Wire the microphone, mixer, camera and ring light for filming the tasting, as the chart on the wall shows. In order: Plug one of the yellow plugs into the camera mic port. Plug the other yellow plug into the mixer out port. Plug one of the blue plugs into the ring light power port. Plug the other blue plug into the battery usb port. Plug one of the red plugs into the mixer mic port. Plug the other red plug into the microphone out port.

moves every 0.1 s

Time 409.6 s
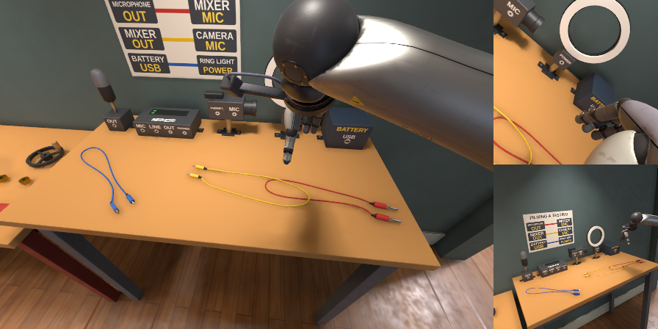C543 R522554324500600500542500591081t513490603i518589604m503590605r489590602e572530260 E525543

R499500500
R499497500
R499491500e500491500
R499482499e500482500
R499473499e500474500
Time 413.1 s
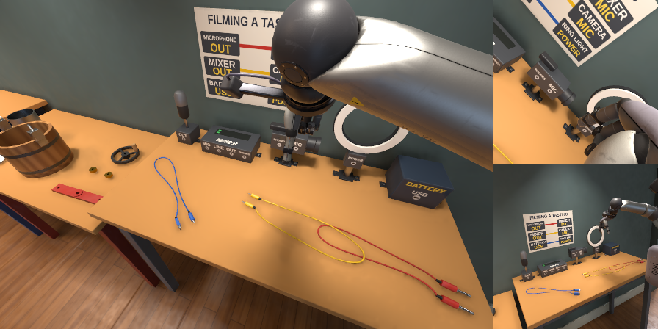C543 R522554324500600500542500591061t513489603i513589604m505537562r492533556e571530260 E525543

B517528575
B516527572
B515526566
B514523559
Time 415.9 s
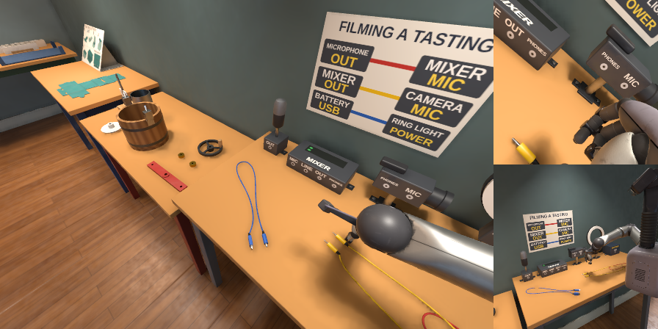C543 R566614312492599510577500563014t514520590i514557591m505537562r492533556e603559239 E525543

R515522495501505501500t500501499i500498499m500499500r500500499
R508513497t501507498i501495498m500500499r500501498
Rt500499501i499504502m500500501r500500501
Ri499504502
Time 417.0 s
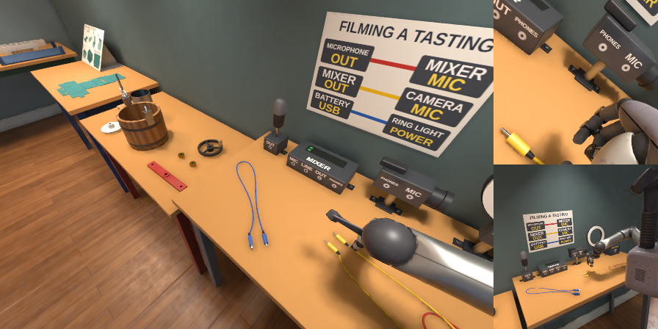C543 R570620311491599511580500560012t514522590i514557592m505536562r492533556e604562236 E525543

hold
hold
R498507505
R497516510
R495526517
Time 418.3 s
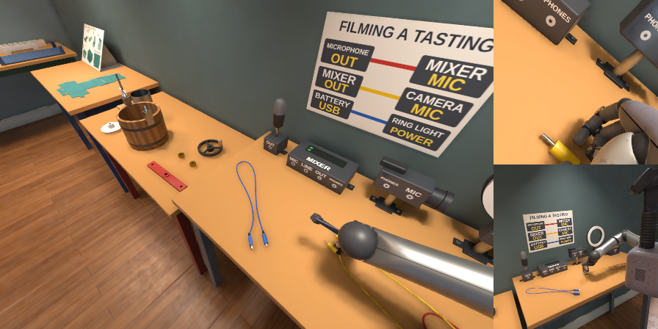C543 R567636319491599511580500560012t514522590i514557592m505536562r492533556e601568248 E525543

hold
hold
R499500500
R499502500
R499503500
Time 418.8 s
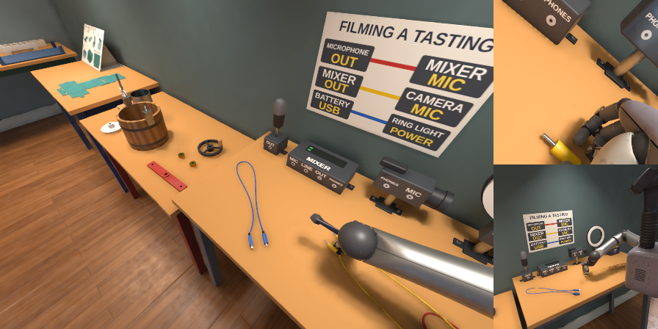C543 R567636320491599511580500560011t514522590i514557592m505536562r492533556e601568248 E525543

R499504500
R499499500
Rt501499501
hold
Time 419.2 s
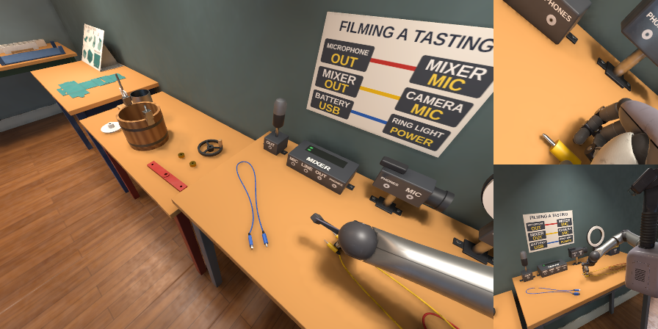C543 R567636320491599511580501560011t514523590i514557592m505536562r492533556e601568248 E525543

hold
Rt500499500
hold
Rt499500500
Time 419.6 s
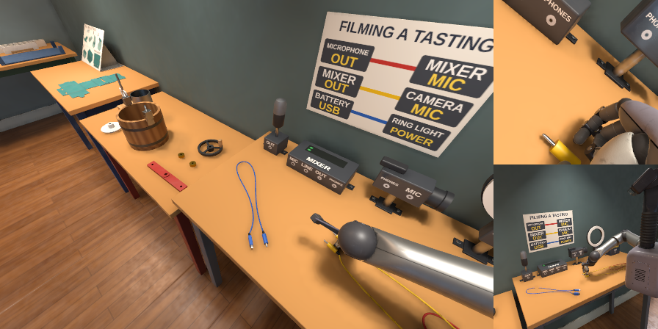C543 R567636320491599511580500560012t515522591i514557592m505536562r492533556e601568248 E525543

Rt500504500i501496500
R498499499500499499500t500505500i501495500
Ri500495500
Rt500503500i500495500
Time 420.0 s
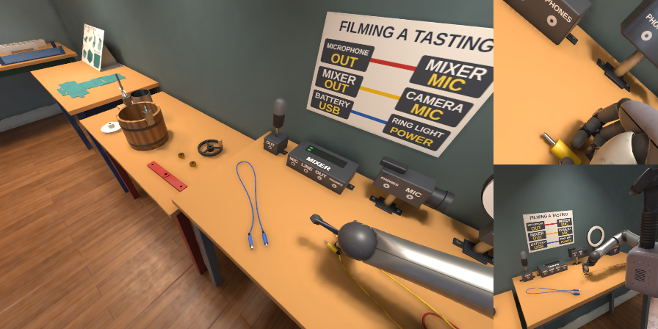C543 R567636319492599511580500560006t515526591i515552592m505536562r492533556e601568248 E525543

Ri500495500
Rt500502500i501495500
Rt500502500i501495500
Rt500501500i501495500
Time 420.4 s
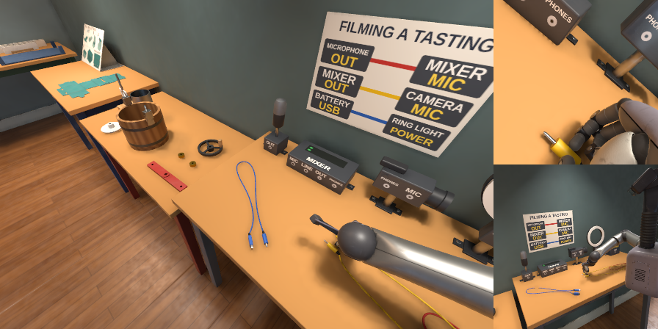C543 R567636319492599511580500561002t515527591i516548593m505536562r492533556e601568248 E525543

Rt500506496i501493495m500500499r500501499
Rt502514491i503487490m500500497r500500498
Rt503521486i504482485r500500497
Rm500500497
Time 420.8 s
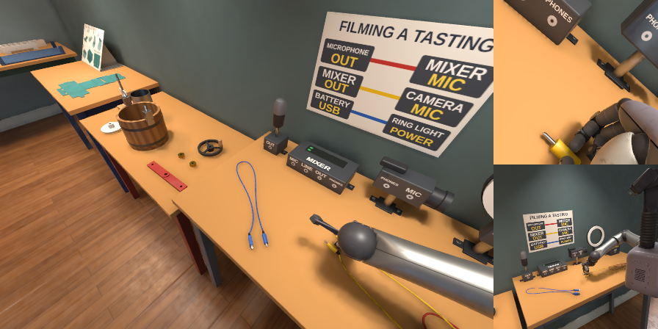C543 R567636319492599511580500561002t515527591i516546592m505537559r492534553e601568248 E525543

Rt503523486i505481486m500500497r500500498
Ri504481486r500500498
Rt503523485m500500497r500500498
hold
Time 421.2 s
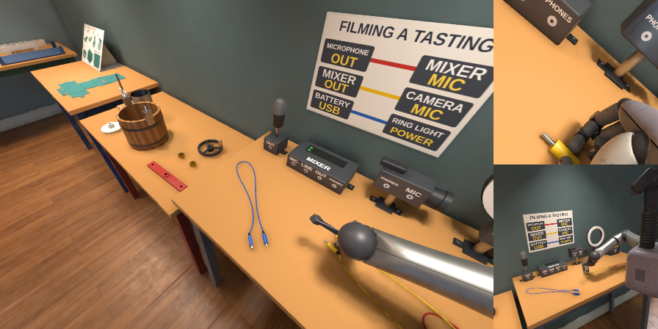C543 R567636319492599511580500561002t515527592i516546592m505537556r492534551e601568248 E525543

R499497499t503523484i504482487m500500498r500500498
R500484498
R502467496501501500500m500501498r500500498
R507449494501506504500
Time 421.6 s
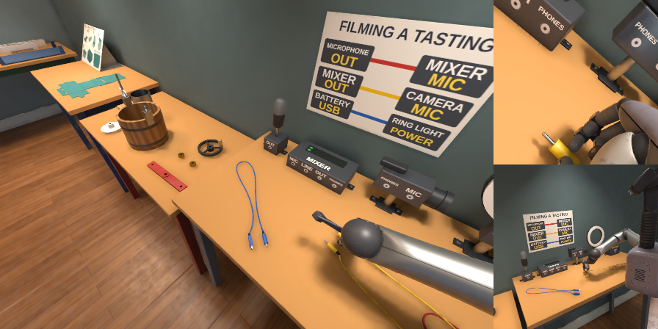C543 R568630319492599512580500560002t515527592i516546592m505537554r492534549e601566246 E525543

R512441493502512508500
R516447494503520512500t503523483r500501499
R519460495504525515500e506494479
R520470496505529517500
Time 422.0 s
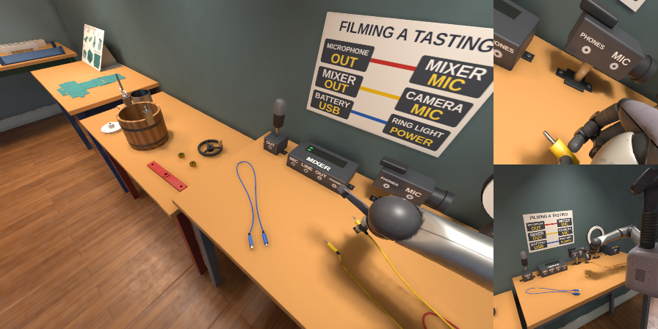C543 R573614317482597518591510541002t516527592i516546592m505538553r492534548e603560239 E525543

R521474497505530518500
R521475497505531518500t502523483r499501499
R520476497505531518500
R520476497505530518500
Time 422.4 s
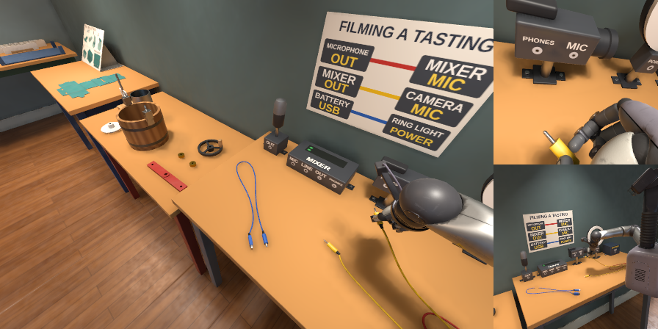C543 R580606317471590532596528509002t516527592i516546592m505538553r491535547e605560234 E525543

R520477496505530519500
R520476497505530519500
R519477497505530518500
R516479497504526515500
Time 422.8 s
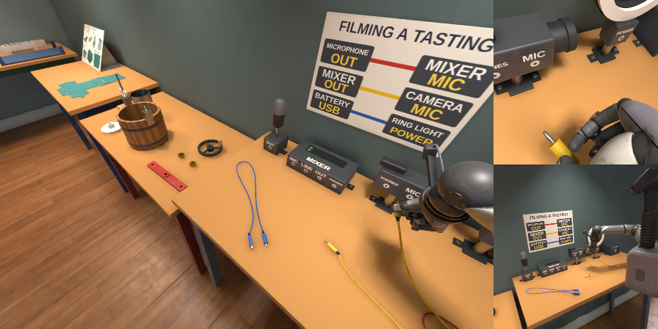C543 R586598316466581548586548480002t515527592i516546592m505538553r491536547e605559229 E525543

R513483497503522513500
R509488498502516509500
R506491499502511507500
hold
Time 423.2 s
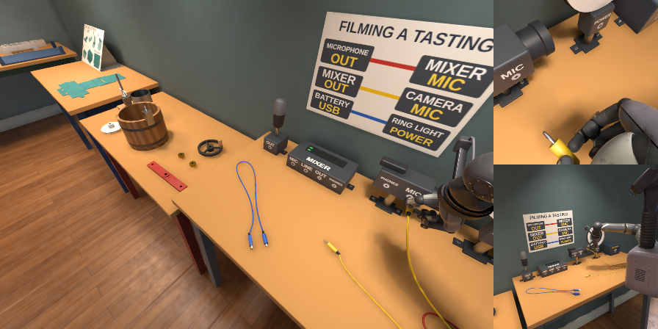C543 R590594316467576556575557467002t515527592i516546592m505538553r491536547e606559228 E525543

hold
R500498500500501500500
R499499500
hold
hold
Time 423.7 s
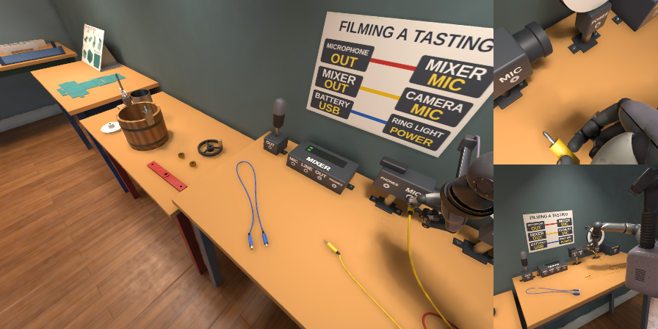C543 R590594316467575557574558466002t515527592i516546592m505538553r491536547e606559227 E525543

E493500
E472501
E441503
E408504
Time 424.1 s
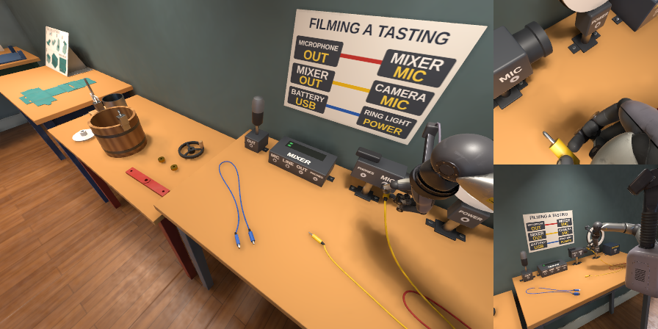C543 R576593328459575552578558477002t515527592i516546592m505538553r491536547e605559243 E516544

E381505
E364505
E359506
E366506
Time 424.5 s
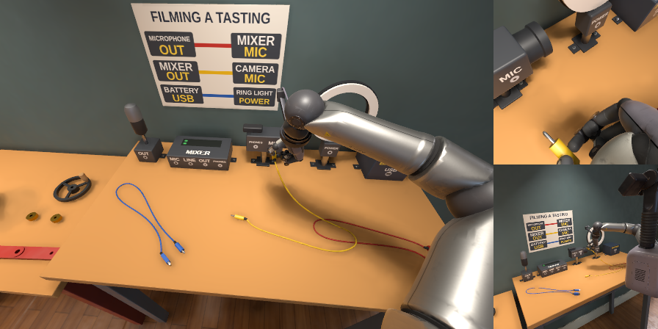C545 R509593354438575521578558524002t515527592i516546592m505538553r491536547e580558299 E483545

E386505
E416503
E451502
hold
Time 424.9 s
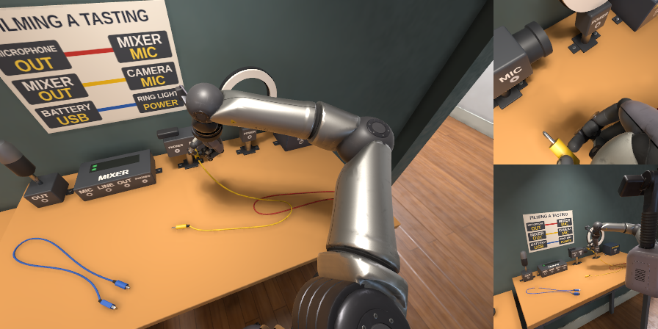C545 R466593350434575498565558550002t515527592i516546592m505538553r491536547e551558322 E463546

hold
hold
R500499499
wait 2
R497511508497502500500
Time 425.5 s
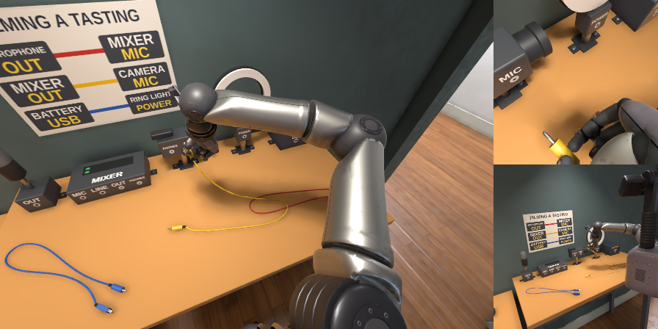C546 R464593349434575497564558550002t515527592i516546592m505538553r491536547e550558323 E462546

R494525517494504500500
R491542529490506499500e483515508
R489551537489508499500
R488546540490507499500
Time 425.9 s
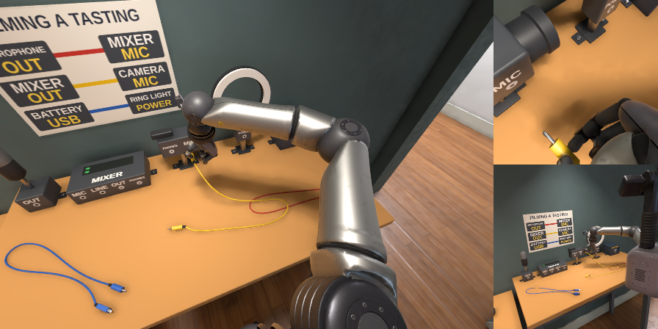C546 R461606359435575493568562539002t515527592i516546592m505538553r491536547e545561325 E462546

R488533538493505499500
R489518531496503500500
R491507523
R494501514
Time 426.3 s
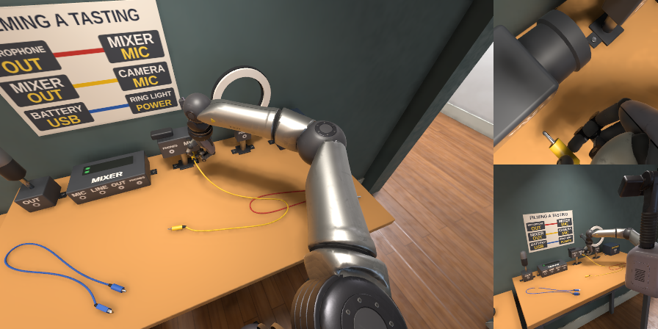C546 R458612369435575491569564534002t515527592i516546592m505538553r491536547e536564327 E462546

hold
hold
R500499499501500500500
hold
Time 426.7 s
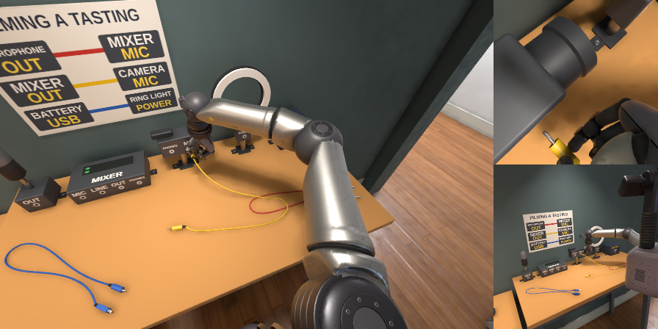C546 R457612370435575491569564534002t515527592i516546592m505538553r491536547e535564327 E462546

hold
Rt502523482i504482487r500501500
R499499500
R498499503
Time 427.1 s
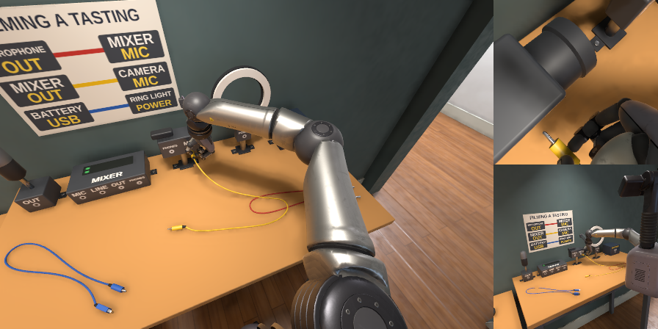C546 R457612370435575492569564534002t515527592i516546593m505538553r491536547e535564327 E462546

R496499506
R495499509
R495499508t502521484i505480484
hold
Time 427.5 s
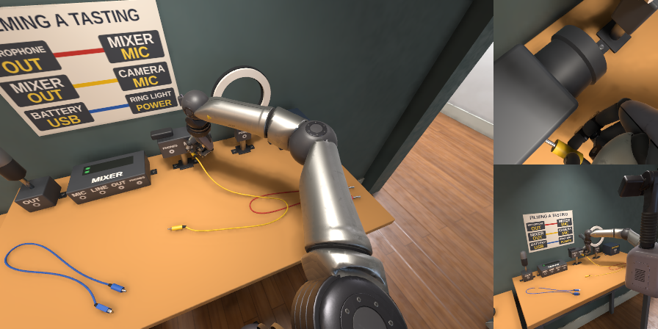C546 R456612373435575491569564534000t513531588i515549595m505538553r491536547e532564328 E462546

Rt504517489i505478482
Rt503510499i504484485
Rt502504506i503489492
Rt501502507i502491493
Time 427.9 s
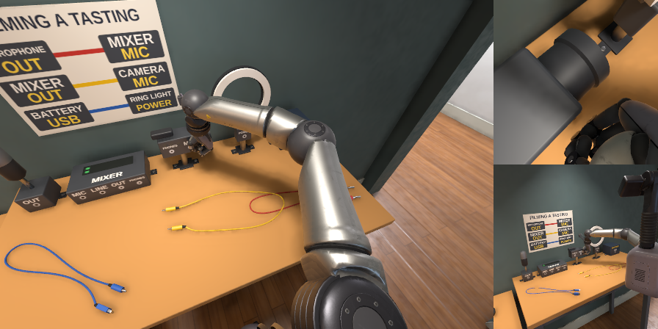C546 R456612373435575492569564534000t515545579i517539590m505538553r491536547e531564328 E462546

Rt501499507i502493494m500500501r500499501
Rt501499506i502491493
Ri502491492m500500502r500499502
Rt500498506i502492493m500500499r500501499
Rt500495507i501495495m500500498r500501498
Rt500492509i501498498
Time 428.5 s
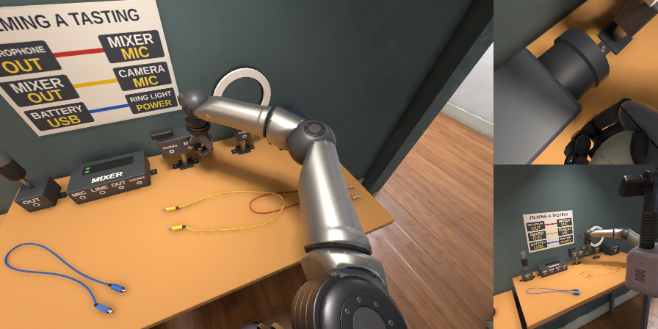C546 R456612373435575492569564534000t515545580i517540591m506538553r491536547e532564328 E462546

Rt499490510i500500499m500501498
Rm500500502r500499502
Rm500499504r500499504
Rt499491508m500499505r501499504
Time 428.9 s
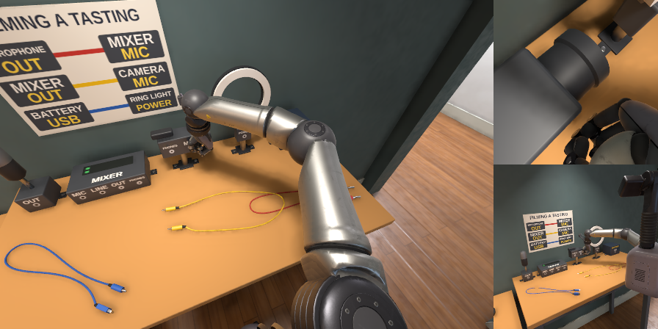C546 R456612373435575492569564534000t515544582i516542593m506537554r491536548e532564328 E462546

Rm500499504r501499503
Rr500499502
hold
hold
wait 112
